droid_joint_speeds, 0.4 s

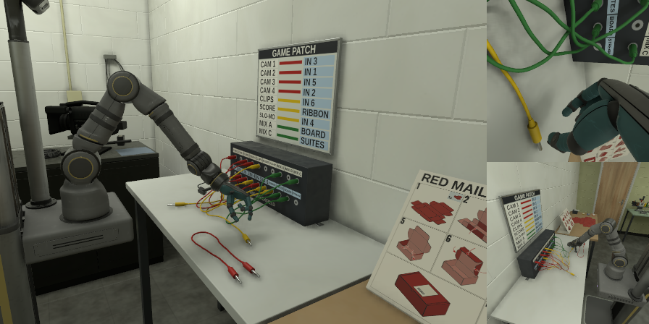R joints 8 25 -16 120 -119 21 91, 462 -267 58, -13 -63 -76, 98 -20 0, 16, tips 13 19 104, 13 60 105, 5 36 62. Torso joints 534. Base. Camera -21 -1065 459, 50 83 -24, 86 -51 1

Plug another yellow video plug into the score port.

[0.20, 0.14, 0.11, -0.04, -0.38, 0.04, 0.33, 0.80, 0.000, 0.000, 0.000, 0.000, 0.000, 0.000, 0.000, 0.000, 0.000, 0.000, 0.000, 0.000, 0.000]
